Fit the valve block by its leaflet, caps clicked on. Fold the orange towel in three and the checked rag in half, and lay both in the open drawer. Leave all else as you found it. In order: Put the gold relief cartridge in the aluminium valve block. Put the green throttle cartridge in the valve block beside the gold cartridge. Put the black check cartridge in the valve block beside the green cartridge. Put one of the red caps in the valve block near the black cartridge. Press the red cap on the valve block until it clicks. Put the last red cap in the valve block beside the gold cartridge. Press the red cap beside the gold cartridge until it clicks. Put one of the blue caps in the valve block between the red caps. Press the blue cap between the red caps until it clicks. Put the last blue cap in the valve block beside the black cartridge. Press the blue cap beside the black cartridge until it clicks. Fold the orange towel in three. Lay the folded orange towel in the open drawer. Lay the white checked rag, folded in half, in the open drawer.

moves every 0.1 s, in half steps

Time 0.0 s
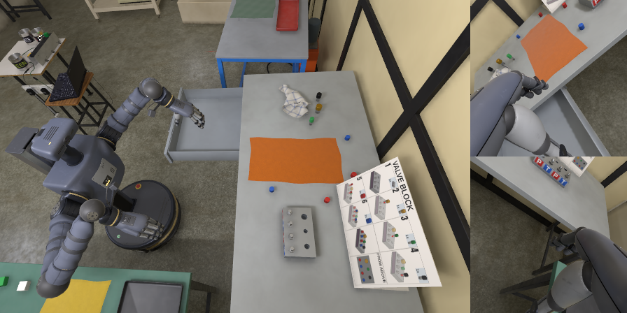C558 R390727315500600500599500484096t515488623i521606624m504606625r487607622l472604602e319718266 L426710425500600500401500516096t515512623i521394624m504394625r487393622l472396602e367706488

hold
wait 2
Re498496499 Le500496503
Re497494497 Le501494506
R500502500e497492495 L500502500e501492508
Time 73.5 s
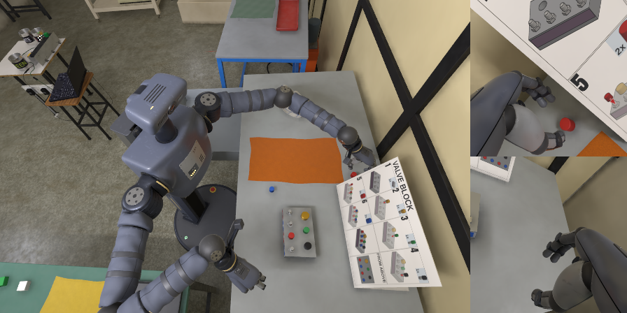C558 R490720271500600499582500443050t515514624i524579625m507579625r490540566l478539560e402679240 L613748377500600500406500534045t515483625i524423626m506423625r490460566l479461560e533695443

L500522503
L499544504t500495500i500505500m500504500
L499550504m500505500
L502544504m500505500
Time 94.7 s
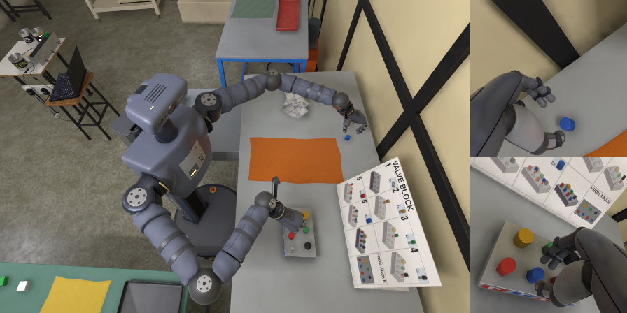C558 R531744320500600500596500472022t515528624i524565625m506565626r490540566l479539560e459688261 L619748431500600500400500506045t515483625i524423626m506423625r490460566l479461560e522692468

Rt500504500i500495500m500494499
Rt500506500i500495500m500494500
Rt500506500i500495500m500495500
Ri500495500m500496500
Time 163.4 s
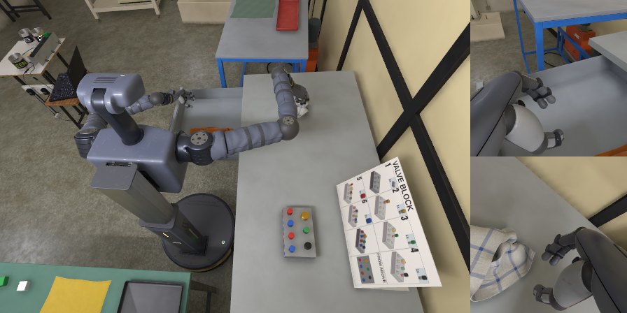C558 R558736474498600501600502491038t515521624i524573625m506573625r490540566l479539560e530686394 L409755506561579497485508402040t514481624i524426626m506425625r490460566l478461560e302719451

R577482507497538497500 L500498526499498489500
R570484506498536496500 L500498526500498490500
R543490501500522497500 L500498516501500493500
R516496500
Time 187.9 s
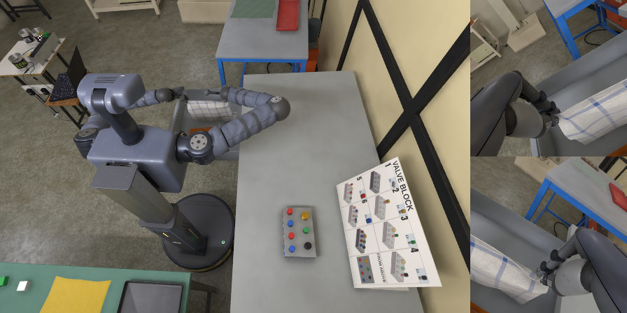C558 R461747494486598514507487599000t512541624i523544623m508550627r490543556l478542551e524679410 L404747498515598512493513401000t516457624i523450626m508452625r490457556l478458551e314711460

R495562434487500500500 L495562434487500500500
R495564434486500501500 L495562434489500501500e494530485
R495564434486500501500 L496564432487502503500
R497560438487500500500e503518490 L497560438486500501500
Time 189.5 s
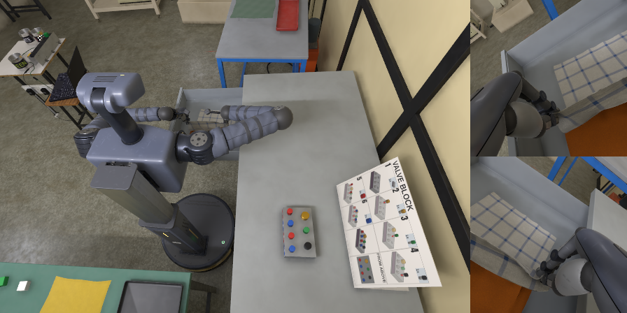C558 R460766474486599501507500600000t512541624i523544623m509550627r490543556l478542551e526685406 L403765478514599499494500400000t516457624i523449626m508452625r490457556l478458551e313721455

R505502532498502490500 L505502538498504493500
R511504566497506479500 L512504577497508485500
R511508581498508475500e458488579 L512508598497508482500
R512512580498508475500 L512512598500506482500e496494505
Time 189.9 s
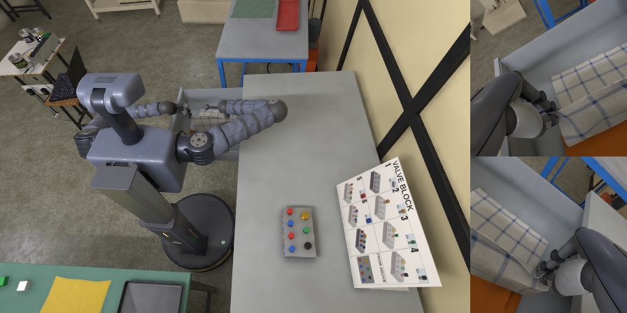C558 R462767485498600500510500599000t512541624i523544624m508550627r490543556l478542551e520684417 L405766490522598497489499401000t516457624i523450626m508452625r490457556l478458551e311720455

R512518574496508476500 L513520591498506483500e505496504
R512526567498506480500 L514528584500508484500e513500503
R513542560498506483500 L512542577500506487500e520508504
R511548559499506486500 L511548571499506489500
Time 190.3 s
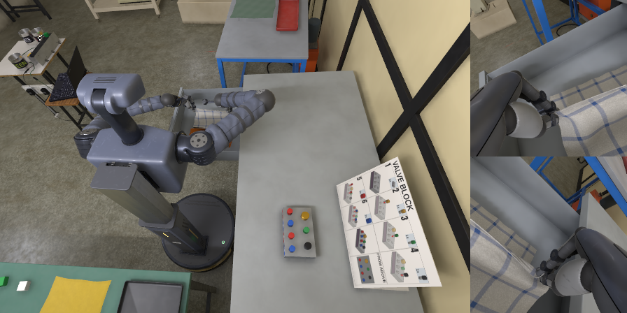C558 R465772500513599497515501599000t513541624i523544624m508550627r490543556l478542551e510685431 L409772508532595495484500401000t516457624i523450626m508452625r490457556l478458551e314720456

R510554554499506486500 L511554569499506492500
R511556550499506489500 L509558564499506492500
R510556544499504492500 L507558555501504493500
R508556540499502494500 L505556548
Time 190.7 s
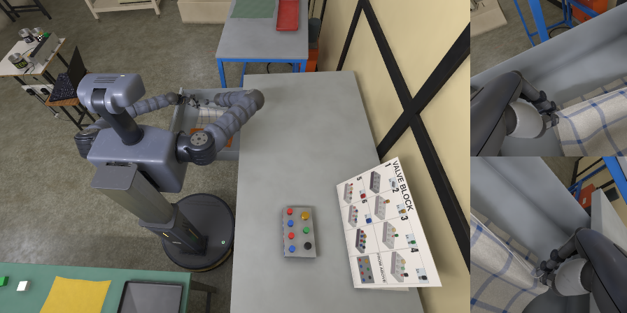C558 R467784511521598495520501598000t513541624i523544624m508550627r490543556l478542551e499693439 L412784522538592492480499402000t516457624i523450626m508452625r490457556l478458551e323723457

R509556536 L504556542501500498500
R509552530501500498500 L503552534
R506532518 L501534521
hold
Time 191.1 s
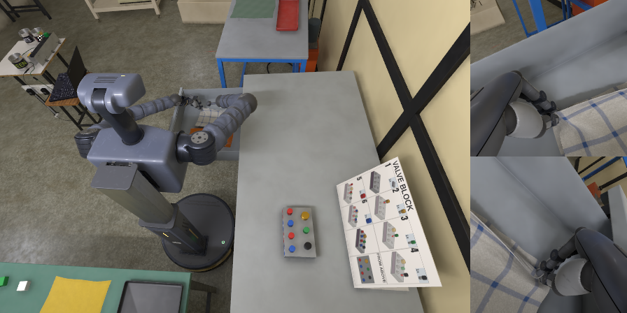C558 R468794517522597494520501598000t513541624i523544624m508550627r490543556l478542551e492700442 L413794529538592492480500402000t516457624i523450626m508452625r490457556l478458551e332725457

hold
hold
hold
hold
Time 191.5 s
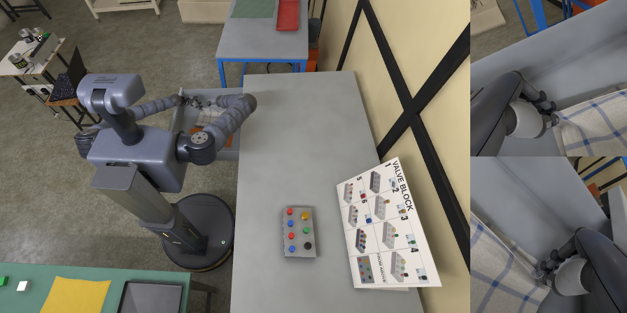C558 R468794517522597495520501598000t513541624i523544624m508550627r490543556l478542551e492700442 L413794529538592492480500402000t516457624i523450626m508452625r490457556l478458551e333725457

hold
Lt501479491
Rt504514494i499499499m497493495r500500502l500499501 Lt500487494i499506497m498504496r500501502l500501501
R503502500t503498499i502512502m498506498r500499504l501499503 L499500502t499504499i501492501m499491500r500501504l501502506
Rt502486500i500521501m500515499r500499506l501498507 Lt499515500i501485500m500483501r500503507l501502505
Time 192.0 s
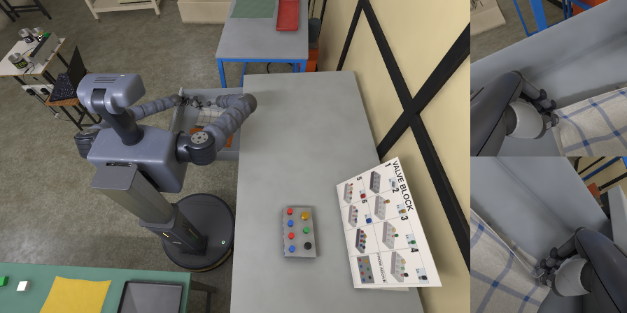C558 R468794517522597495520500598000t513541624i524548624m507552626r490542558l478541552e492701442 L413794529538592492480500402000t516457624i524447626m507450624r490458558l478460553e333725457

R503500500t502484501i500521501m499516499r500499504l500499505 Lt499518501i500484500m499481501r500502507
Rt501486501i499514500l500499502 Li500489499m499486500r500501505l500500502
Rt500495500i500505500m499505500r500500502l500500502 Lt500506500i500496499m499495499r500500502l500500502
Rm500501500 Lt500501500r500500502
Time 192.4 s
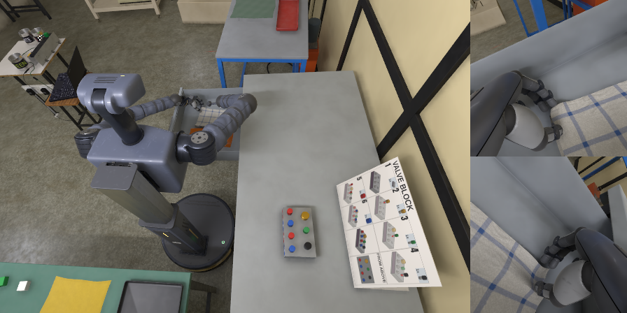C558 R469794517522597495520501598027t515526624i524568625m506568625r490541562l478540557e493701442 L412794529538592492480500402028t515474624i524432625m506431625r490460565l478461557e333725457

Ri500499500r500500502 Lm500501500l500500502
Rr500500502l500500501
R500500500 L500500500
Rr500499501 Ll501500501
R499500504r500499501l501499501 L502500504
R500498518 L503498518
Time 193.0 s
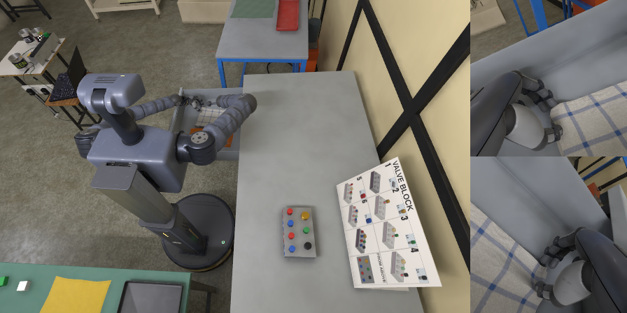C558 R469794518522597495520500598027t515526624i524567625m506568625r490540565l478539559e492701442 L413794530538592492480500402027t515474624i524433625m506432625r490460566l479461559e333725457

R503490531e481496513 L503490531
R501460524e495472509 L498460524e500472516
R496426507502500501500e518452500 L495426506e468462517
R491410482502498504500e541442485 L491410480502498504500e443462513
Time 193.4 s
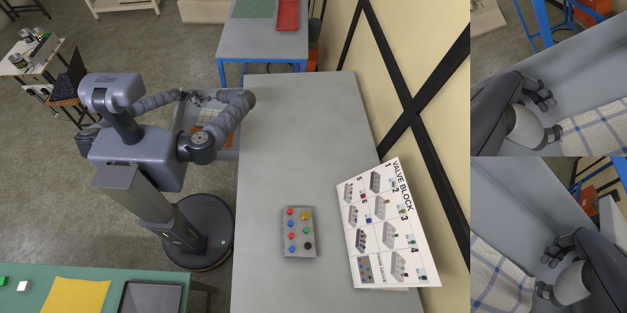C558 R469786523522597495520500598027t515526624i524567625m506568625r490540566l479539560e492695443 L413786534538592492480500402027t515474624i524433625m506432625r490460566l479461559e333720460

R489410463502496510500e554442472 L488410454502496507500e434468508
R489416450501496514500 L486416442501496508500
R488420446502496517500 L485422436501496511500
R486424445502494517500 L485424433500494513500
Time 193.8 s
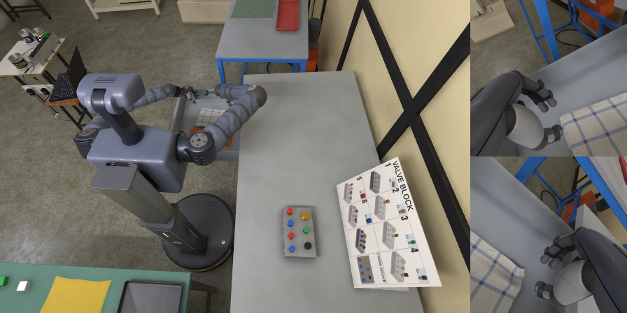C558 R466768513513599498517500599027t515526624i524567625m506568625r490540566l479539560e505684435 L409768523532594495483500401027t515474624i524433625m506432625r490460566l479461559e320714461

R487424443502494517500 L485422430501494511500
R486424442502494517500e547462446 L485422430501496511500e471462504
R486424442502496517500e542462446 L485424430500496513500e476458507
R487424443500496516500 L483424432500496513500e484458507
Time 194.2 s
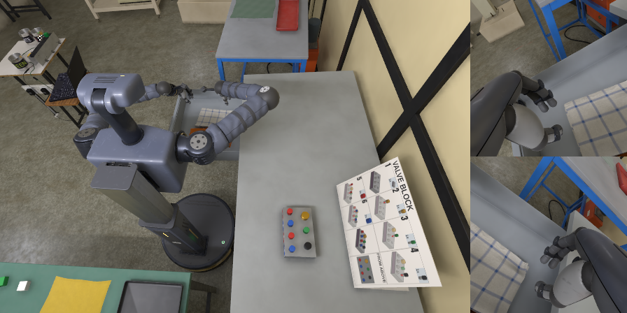C558 R462751501501600500513500599027t515526624i524567625m506568625r490540566l479539560e515676424 L406751508525597498488501401027t515474624i524433625m506432625r490460566l479461559e313706461

R489430447500494516500 L485430436500496513500e491462508
R491456467500496510500 L490456458
hold
hold
